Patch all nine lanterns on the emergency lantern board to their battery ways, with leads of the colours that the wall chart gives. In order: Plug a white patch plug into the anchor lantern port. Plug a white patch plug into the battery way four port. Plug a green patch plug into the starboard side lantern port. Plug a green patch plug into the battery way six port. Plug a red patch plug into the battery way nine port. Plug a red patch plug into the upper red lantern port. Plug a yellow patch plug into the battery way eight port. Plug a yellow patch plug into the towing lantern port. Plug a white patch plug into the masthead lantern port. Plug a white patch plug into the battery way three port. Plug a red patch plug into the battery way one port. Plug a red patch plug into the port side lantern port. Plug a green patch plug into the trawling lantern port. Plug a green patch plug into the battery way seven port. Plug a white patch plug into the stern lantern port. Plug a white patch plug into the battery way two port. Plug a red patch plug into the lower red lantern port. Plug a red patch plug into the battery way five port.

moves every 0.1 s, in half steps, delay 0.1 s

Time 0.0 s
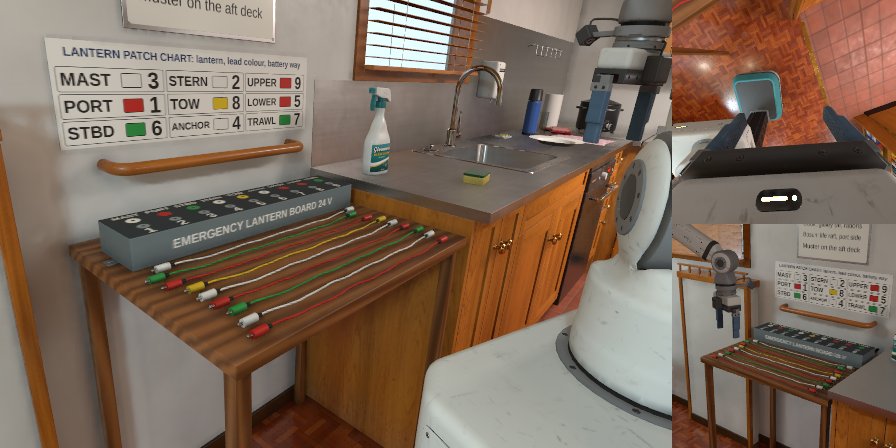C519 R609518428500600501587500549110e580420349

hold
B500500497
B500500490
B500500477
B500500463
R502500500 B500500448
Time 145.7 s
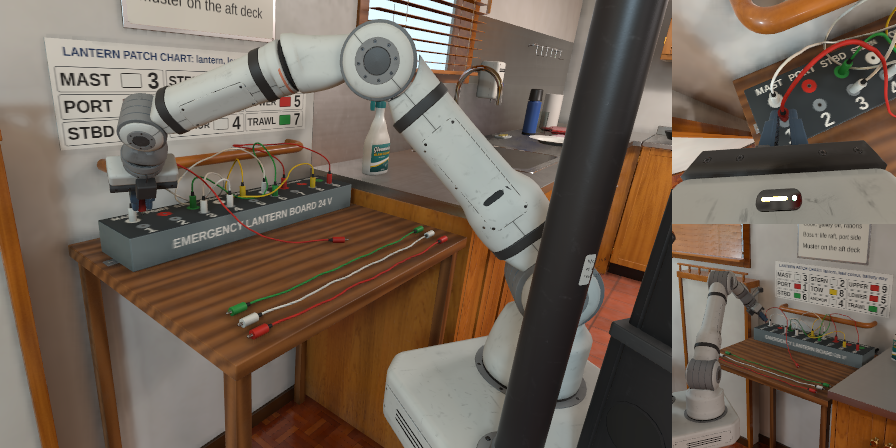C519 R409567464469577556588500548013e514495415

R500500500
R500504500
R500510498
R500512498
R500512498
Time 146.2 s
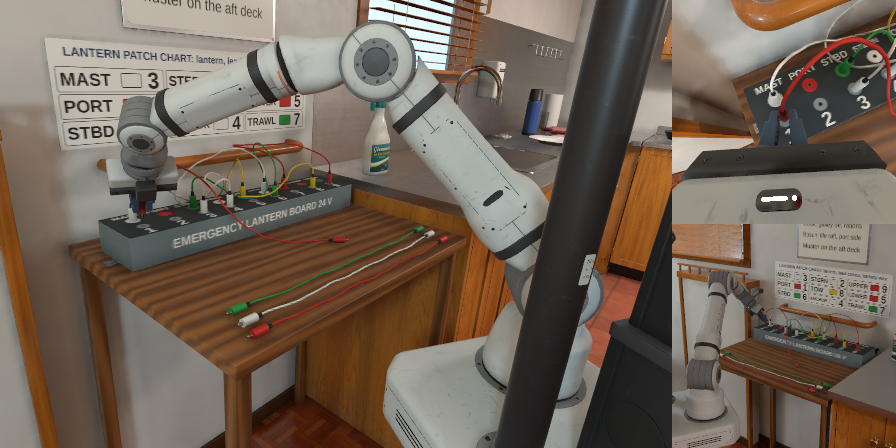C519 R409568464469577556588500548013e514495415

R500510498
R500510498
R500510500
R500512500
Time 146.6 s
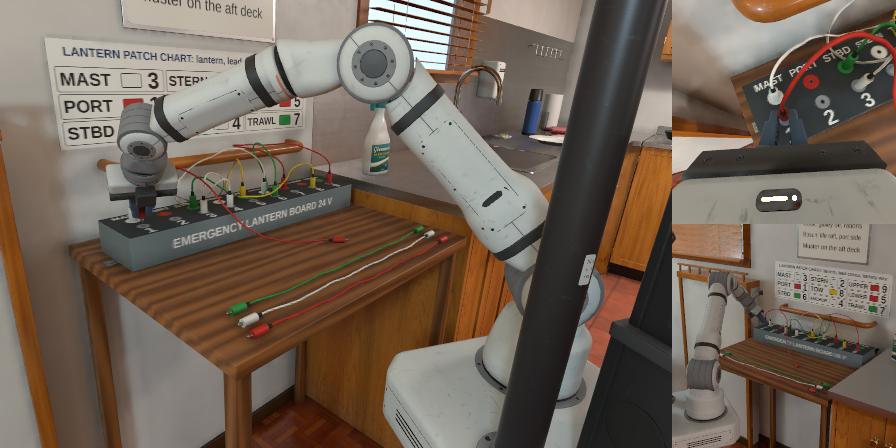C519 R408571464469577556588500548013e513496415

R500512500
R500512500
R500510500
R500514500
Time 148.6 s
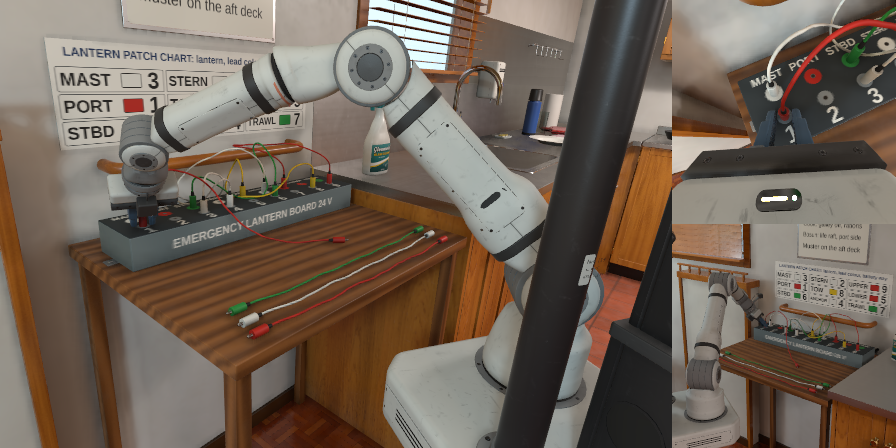C519 R409574463469577556588500548022e513496414

R522436460494492489500
R527428455488488478500
R529424453485484472500
R533422452483482468500
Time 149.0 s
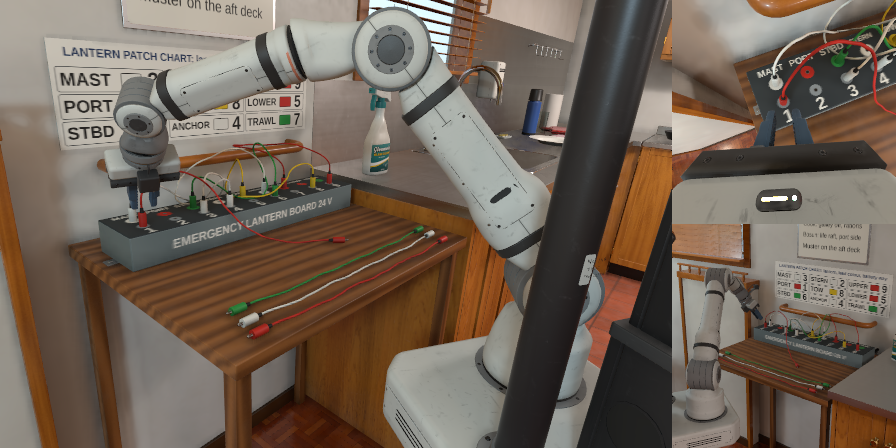C519 R414559454475584549583492555022e519490412

R546426462483480468500
R560436482483480468500
R575460512483480468500
R581484535482482466500
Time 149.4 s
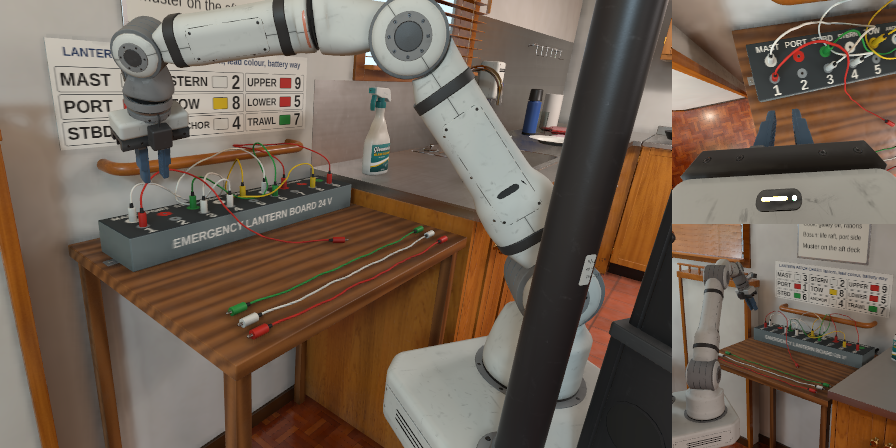C519 R424547449487592537573484566022e523487411

R583504551484482466500
R582510557485482468500
R580512558483482468500
R580510558483482468500
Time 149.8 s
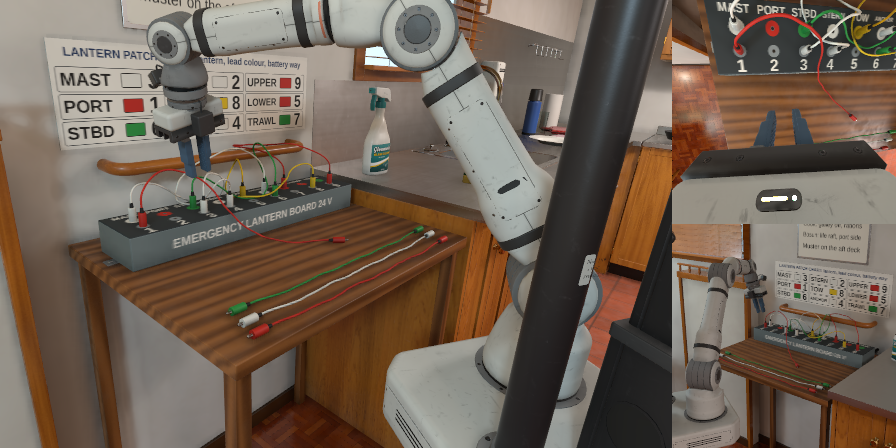C519 R441547460504597526558477578022e527485417

R578512558485480468500
R580512558485480468500
R580512558485482468500
R580512558485482468500
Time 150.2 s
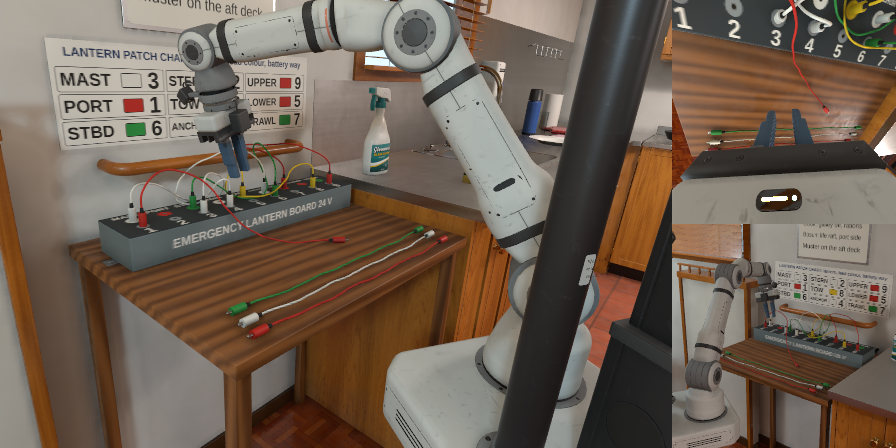C519 R460550473525596515539476589022e530485426

R578510558485482468500
R578510558485482468500
R578512558485482468500
R578516556483480468500
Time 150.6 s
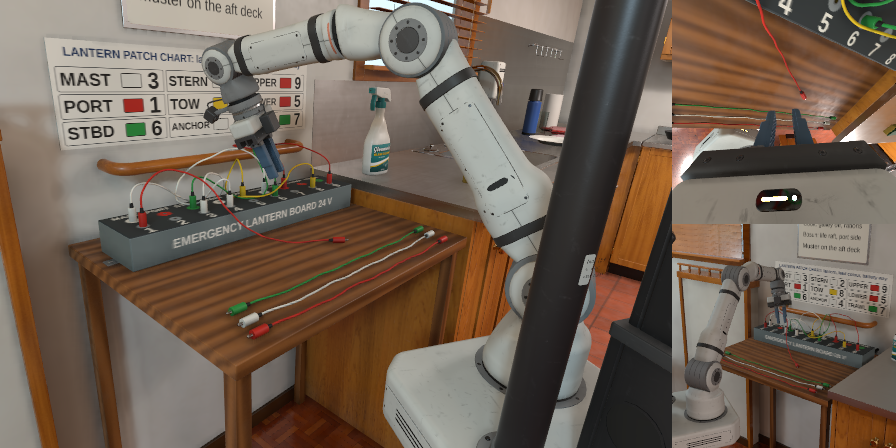C519 R477553485545589509521480596022e530488433

R575526552485480468500
R571538549485482468500
R557558537485482468500
R540576524485480470500
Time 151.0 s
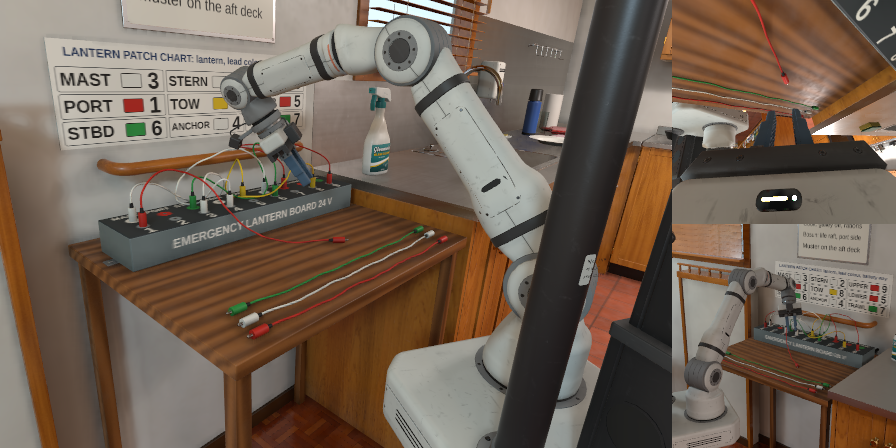C519 R490559495561579506506488599022e529490438

R526590512485480470500
R519590505487482472500
R512582502491488481500
R508566501496494490500
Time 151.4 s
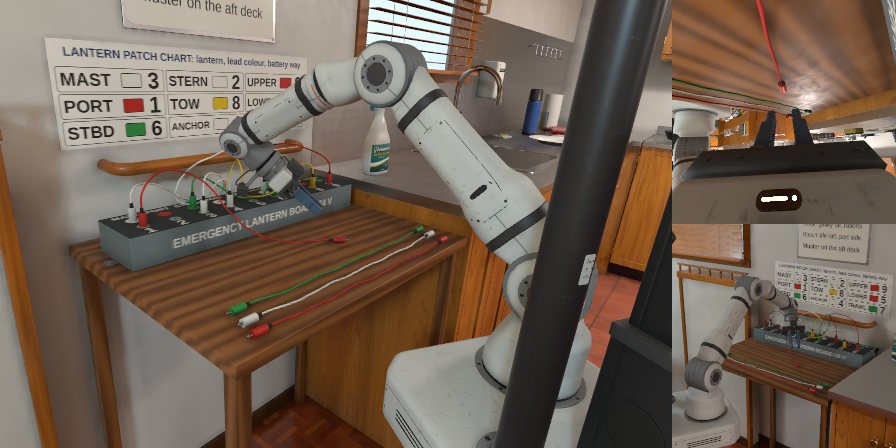C519 R496579497576565508491499600022e521501445

R506538501
R502514500500500500500
hold
hold
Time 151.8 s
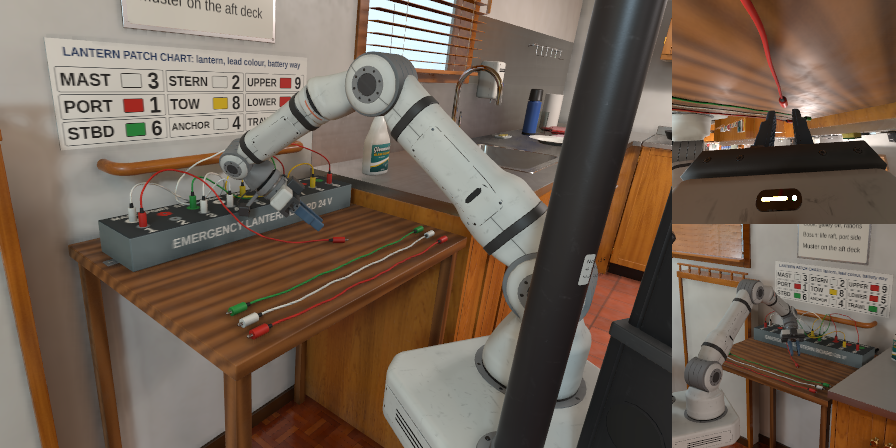C519 R497584497576564508490500599022e519503446

R518504501500496500500
R537508502500492500500
R547514502500490502500
R545520503500492502500
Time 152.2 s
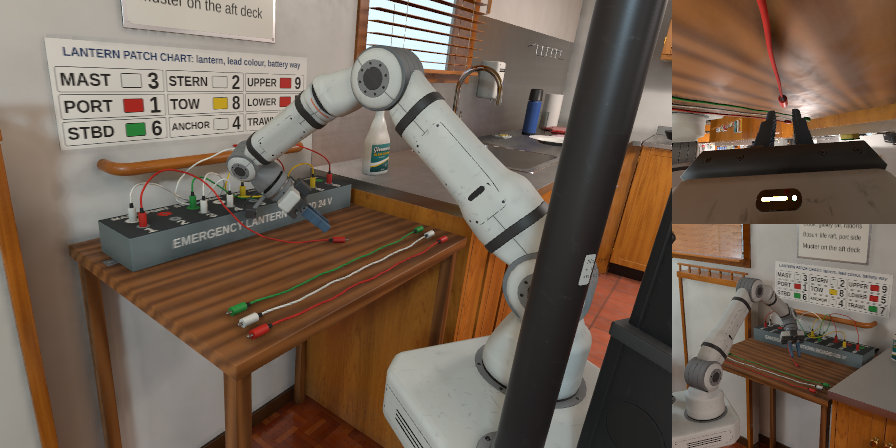C519 R503586498576564511485500599022e523499445

R535526502
R523528502500498500500
R511526502
R506522501
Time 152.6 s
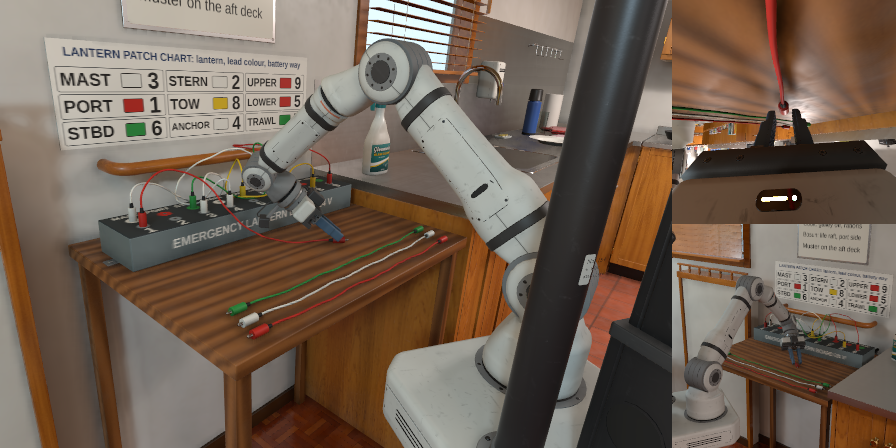C519 R508591498575565513483500599022e524498445

hold
R500504500
R500502500500500500484
hold
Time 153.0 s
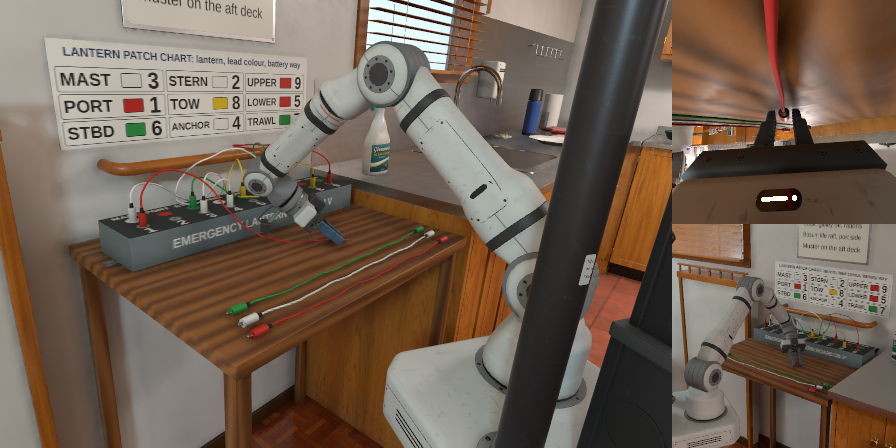C519 R509593498575564513483500599022e524499446

hold
hold
hold
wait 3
R498478500
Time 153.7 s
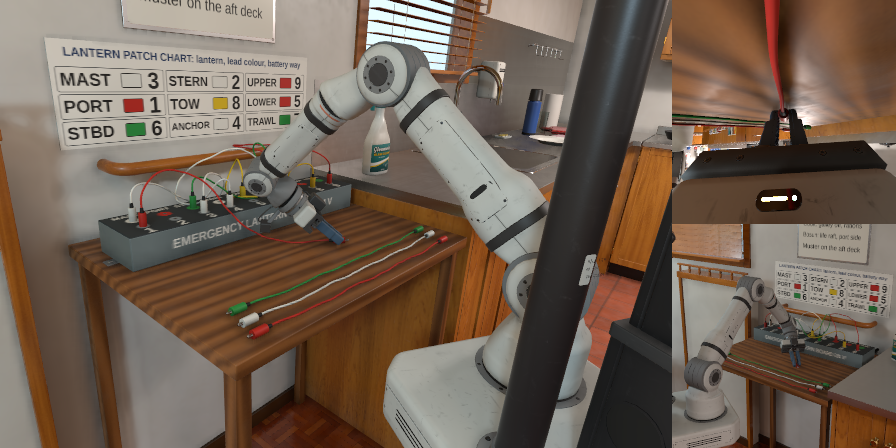C519 R508593498576564513483500599013e524499446

R493452497500500502500
R484426490502504510500
R473416482503506518500
R457416473504508524500
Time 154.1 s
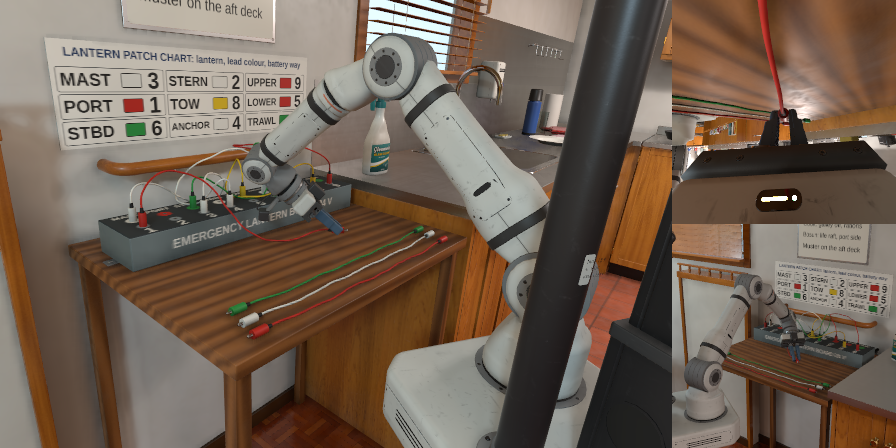C519 R507584497574566513484499599013e527495443

R441420463505510528500
R428428457505512530500
R423432454505512530500
R421436452505512530500
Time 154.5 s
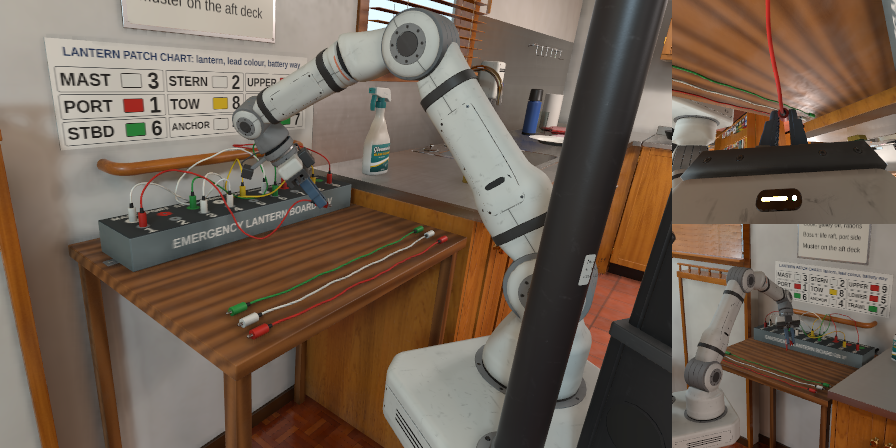C519 R495568490560579511492493599013e532487436

R421436452505510532500
R423436452505510532500
R423436452505512532500
R421438452505512530500
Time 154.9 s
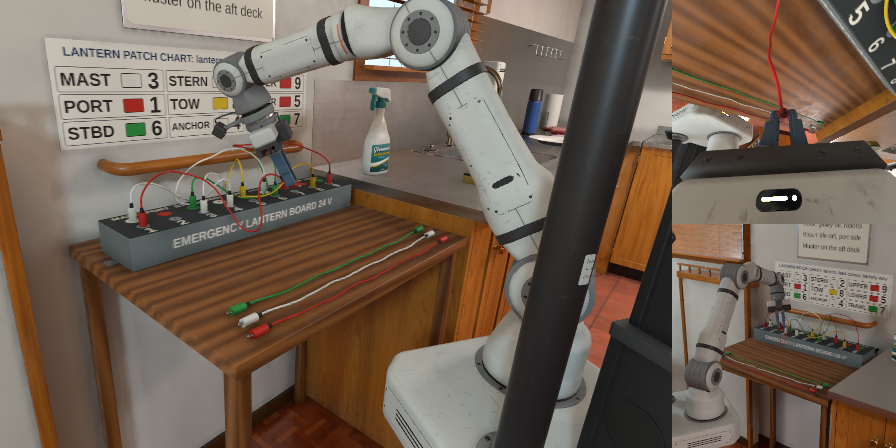C519 R477552479540591510503488599013e534483428

R419436452505510530500
R419436452505510532500
R421436452505512532500
R421436452507512531500
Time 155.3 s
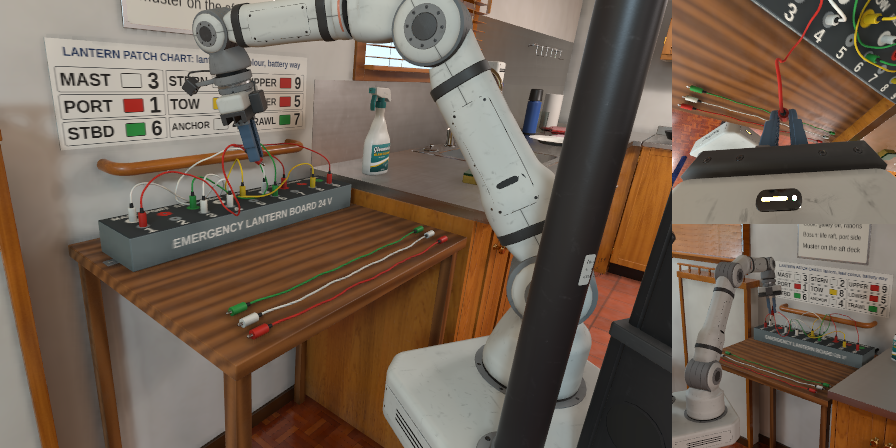C519 R460539469520597512514485598013e533483424

R419436452507510531500
R418434455505510532500
R416436459505510532500
R412444482505510532500
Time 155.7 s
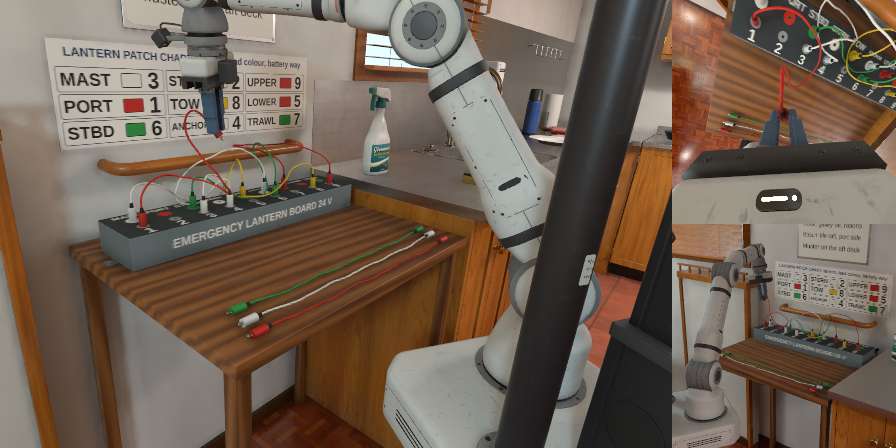C519 R445526460501599515524485596013e530483421

R413454514506512534500
R424476557506512534500
R440498589505510532500
R450512603507510531500
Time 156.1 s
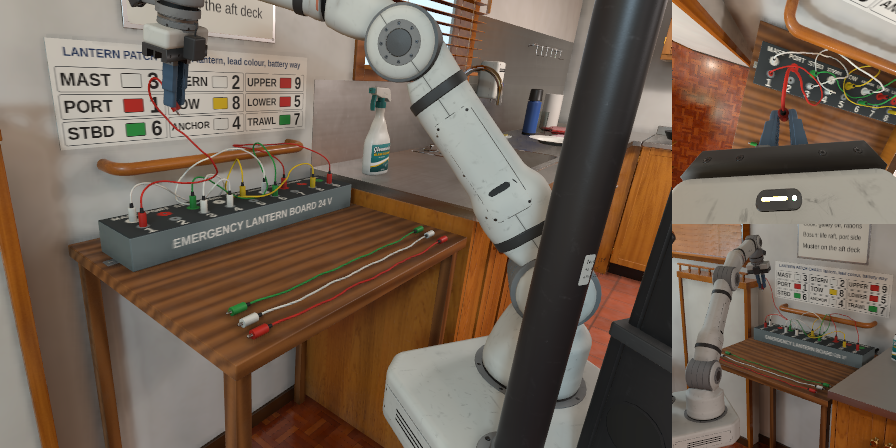C519 R427517462480596520535488593013e523489422

R456524604507510531500
R460544588507512533500
R465566571507512531500
R474588537507510531500
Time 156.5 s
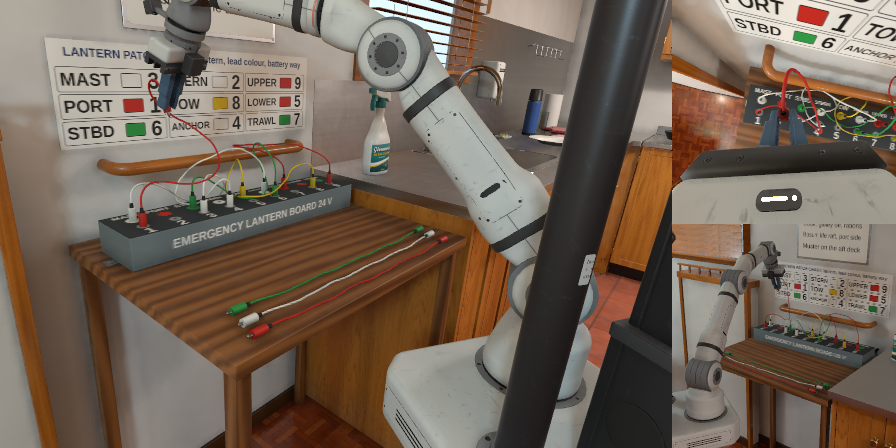C519 R417522482461589526544493590013e522492429

R483600509507510529500
R492606491506508521500
R496608487502504514500
R496608488
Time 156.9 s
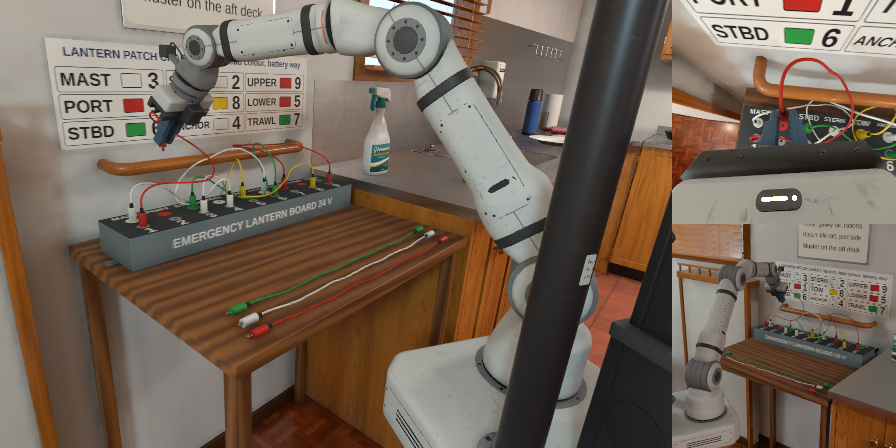C519 R413541486447578533551499586013e528487428

R499600492500500502500
R499582496
R500562498
R502534498
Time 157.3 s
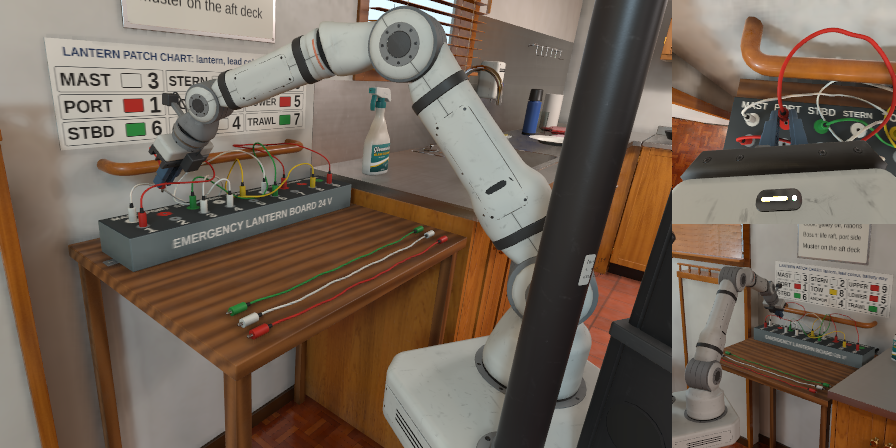C519 R412563485445577533552500586013e524490428

hold
R502500500
hold
hold
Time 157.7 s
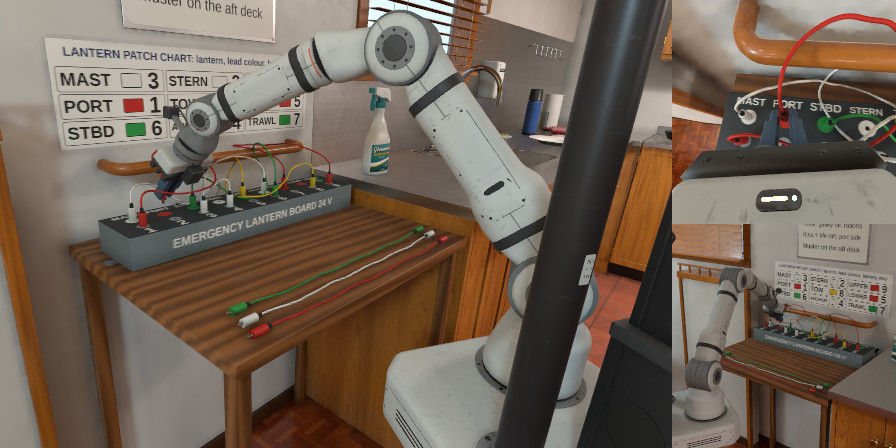C519 R412566484445577533552500586013e524490428

hold
hold
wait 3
R500502500
R500506500
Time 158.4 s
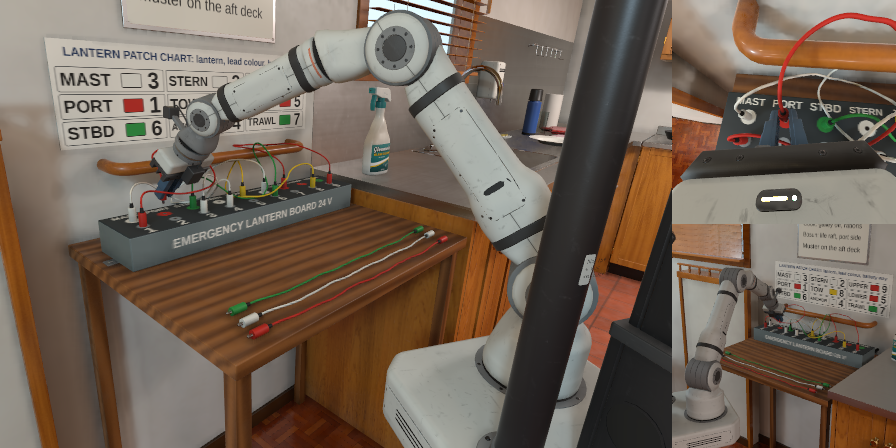C519 R412566484445577533552500586013e524490428

R502510500
R502512500
R502512502
R500512502
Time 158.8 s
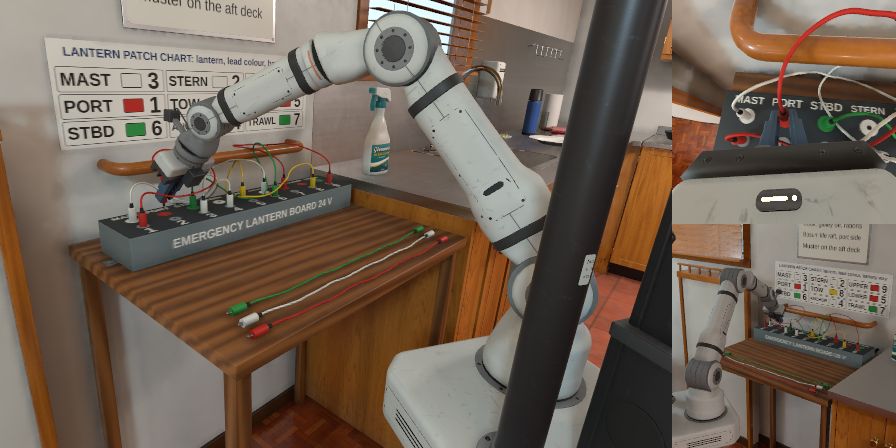C519 R412568484445577533552500586013e524490429

R500512500
R500510498
R500510500
R500512500
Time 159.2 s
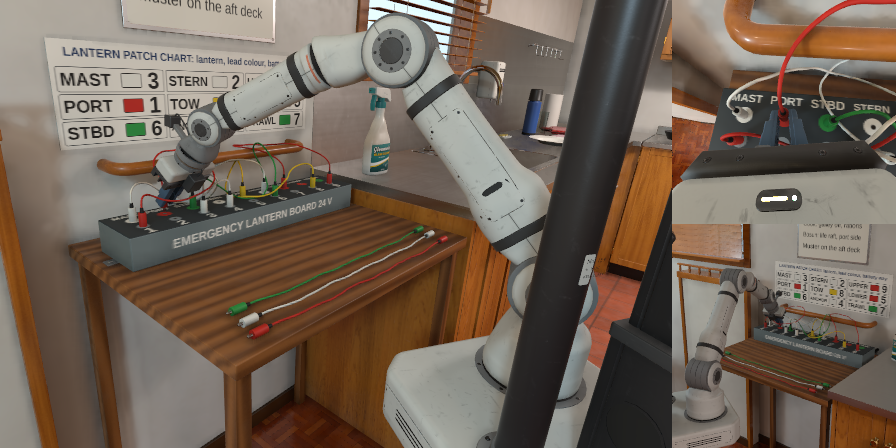C519 R412571484445577533552500586013e523491429

R500512500
R500510500
R500514500
R500518500
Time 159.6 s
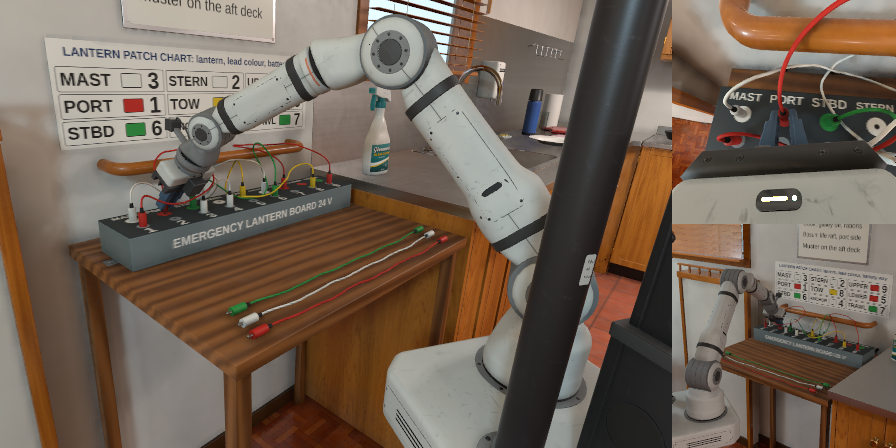C519 R412572484445576533552500586013e523491429

R500520500
R500522500
R500526500
R500530500
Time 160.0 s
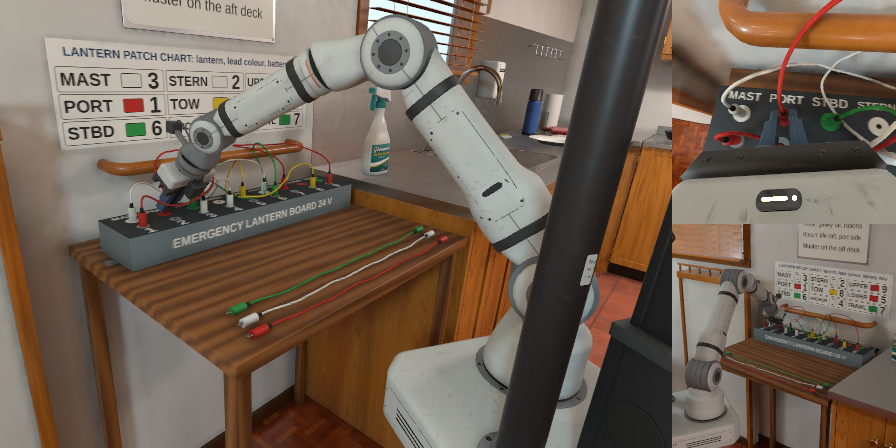C519 R412573484444575534552500586013e522491429

R500528500
hold
hold
R500512500
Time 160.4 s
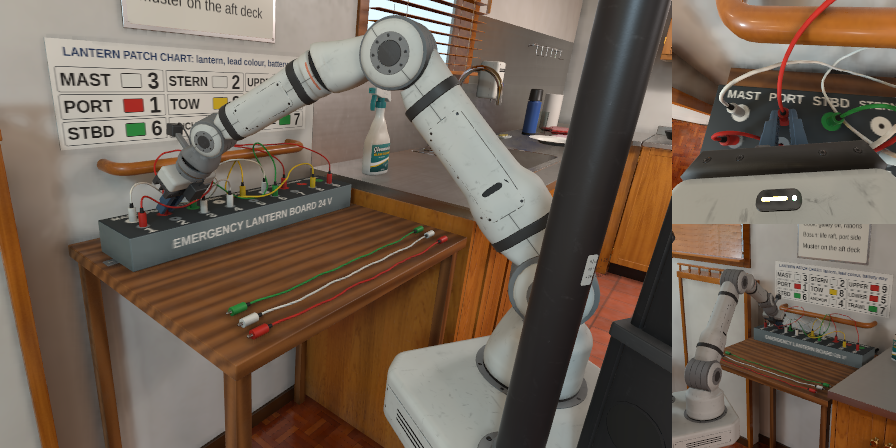C519 R412574484443575534552500586013e522492429

R500502500497500496510
R500500500
hold
hold
